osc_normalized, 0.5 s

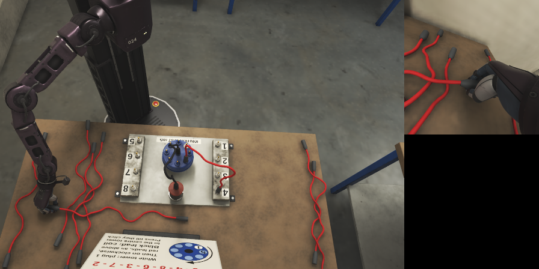R 332 -630 836, 27 1 -96, 27 -96 7, 0, tips 13 35 101, 19 42 103, 4 44 102, -8 33 52, -18 33 47. Base. Camera 849 -466 2069, -26 36 -90, 69 72 8

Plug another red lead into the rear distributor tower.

[-0.106, -0.259, 0.435, 0.006, 0.004, -0.111, 1.00, -0.002, -0.008, 0.011, 0.008, 0.023, 0.017, 0.002, 0.003, 0.011, 0.001, 0.006, -0.021, -0.003, 0.002, -0.015, 0.000, 0.000, 0.000]
